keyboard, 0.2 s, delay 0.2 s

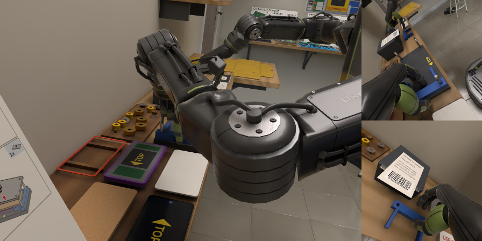R 118 276 1084, 1 100 0, -96 1 27, 27, tips 15 26 125, 24 68 126, 6 68 125, -10 40 66, -22 39 60. L 32 293 689, 12 99 -3, -22 0 -98, 30, tips 15 -24 125, 23 -69 125, 7 -69 125, -10 -41 64, -21 -39 59. Base. Camera 327, 3 35 93, 100 -10 0

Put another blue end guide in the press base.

R> f19 L> ring 0 1 1
